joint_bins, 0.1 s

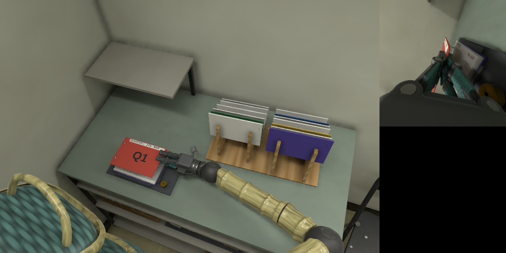R joints 56 33 91 103 -4 -21 -30, 616 195 82, -1 100 0, 0 0 -100, 2. Torso joints 712. Base. Camera 91 -293 1213, 51 31 -80, 39 -92 -11

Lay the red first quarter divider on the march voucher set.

132 128 123 128 127 131 130 0 128 128 128 128
